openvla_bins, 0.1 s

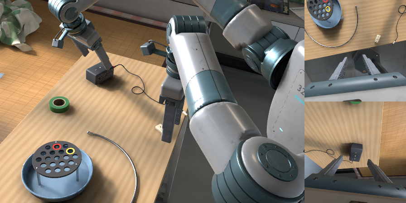R -192 -147 1205, 21 45 87, -77 -47 43, 100. L 47 65 862, -9 78 62, 34 -56 75, 60. Camera 755, 12 -77 -63

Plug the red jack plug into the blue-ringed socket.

129 120 121 128 128 128 198 128 128 128 128 128 128 119
